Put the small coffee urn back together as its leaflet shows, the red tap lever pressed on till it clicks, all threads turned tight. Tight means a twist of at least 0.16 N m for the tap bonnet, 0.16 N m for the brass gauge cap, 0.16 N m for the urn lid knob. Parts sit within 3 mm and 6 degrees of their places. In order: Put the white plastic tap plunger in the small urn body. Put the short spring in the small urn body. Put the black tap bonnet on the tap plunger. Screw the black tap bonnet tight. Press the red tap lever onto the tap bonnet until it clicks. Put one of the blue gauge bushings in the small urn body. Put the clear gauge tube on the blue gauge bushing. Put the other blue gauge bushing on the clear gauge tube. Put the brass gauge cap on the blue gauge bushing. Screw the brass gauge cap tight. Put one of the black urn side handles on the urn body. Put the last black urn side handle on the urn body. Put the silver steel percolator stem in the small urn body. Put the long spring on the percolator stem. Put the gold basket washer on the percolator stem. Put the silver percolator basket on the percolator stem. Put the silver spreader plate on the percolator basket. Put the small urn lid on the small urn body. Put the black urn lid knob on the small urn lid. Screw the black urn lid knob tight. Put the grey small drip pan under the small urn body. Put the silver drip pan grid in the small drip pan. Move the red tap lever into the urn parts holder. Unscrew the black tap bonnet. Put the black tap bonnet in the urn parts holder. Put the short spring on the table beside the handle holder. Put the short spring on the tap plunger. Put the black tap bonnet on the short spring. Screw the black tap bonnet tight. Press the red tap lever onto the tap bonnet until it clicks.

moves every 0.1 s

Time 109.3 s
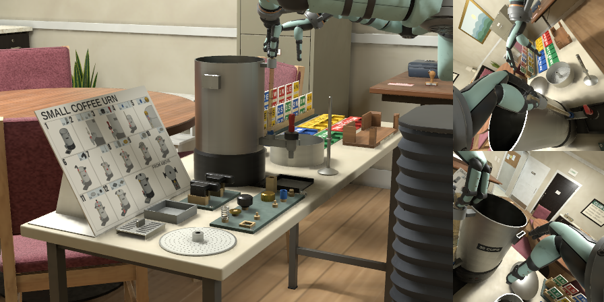C514 R540551750469593481407475528081t513490603i518589604m503590605e638532789 L530547714497600504497504400004t513469605i520453605m505454605e536505616

L501498499
L500495499
L500495500499500498500
L501495500t501494499i499504499m500502500
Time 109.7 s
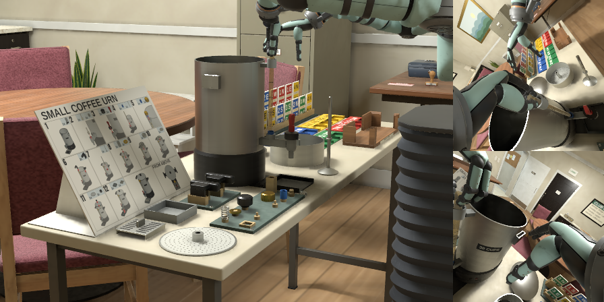C514 R540551750469593481407475528081t513490603i518589604m503590605e638532789 L530546714499600503497503400004t513469605i520452606m505454605e536504617

L501496500500500499500
Lt502494498m500502499
L501498499i499505498
hold
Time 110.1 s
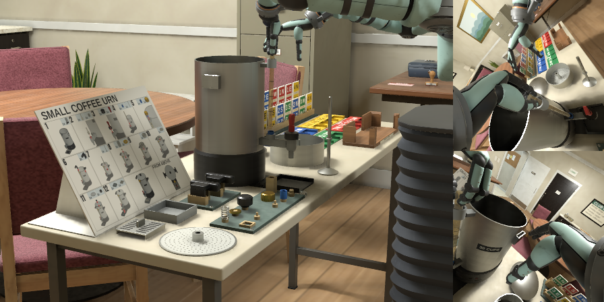C514 R540551750469593481407475528081t513490603i518589604m503590605e638532789 L530546714500600503497503400004t513470605i520452606m505454606e536504617

hold
L501497499500500499500
L501495498
L501496499500500499500
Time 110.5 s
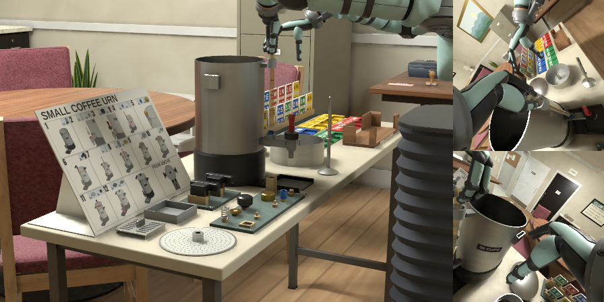C514 R540551750469593481407475528081t513490603i518589604m503590605e638532789 L530545714501600503497503400004t513470605i520452606m505454605e536504617

hold
hold
hold
L501501499
L501504499500500501500
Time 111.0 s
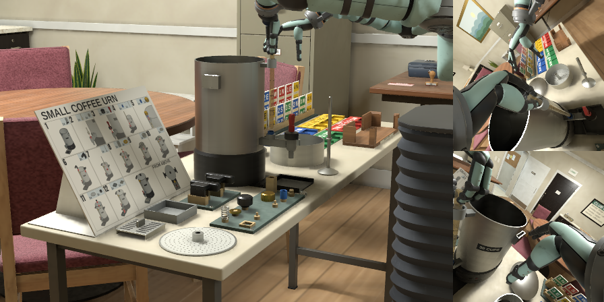C514 R540551750469593481407475528081t513490603i518589604m503590605e638532789 L530545714501600503497503400004t513470605i520452606m505454605e536504617

L501506499
L501506499
L501503499t500494498
hold
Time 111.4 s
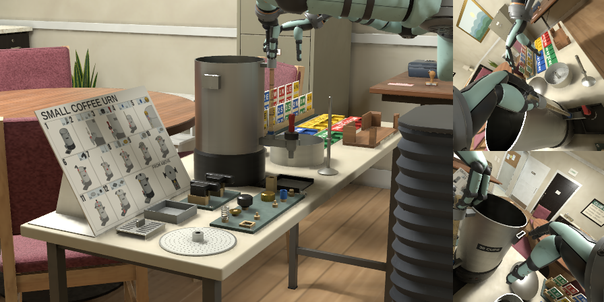C514 R540551750469593481407475528081t513490603i518589604m503590605e638532789 L530548714501600503497503400004t513470605i520452606m505454605e536505617

hold
Lt500495499i499503499m500501500
Lt500498500i500501500
Lt500501500i500499500m500499500
